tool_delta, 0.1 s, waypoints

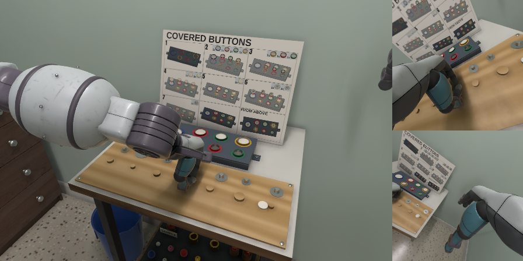R 272 161 307, 0 100 0, 34 0 94, 119, tips 21 -14 152, 30 130 154, 6 130 155. L -19 484 499, 0 100 1, -31 1 -95, 5, tips 24 -37 133, 27 -73 136, 9 -54 89. Camera 486, 0 55 83, 100 1 0

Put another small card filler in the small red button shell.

R500500500 L500500494500500508495t501495498i501505498m500499497
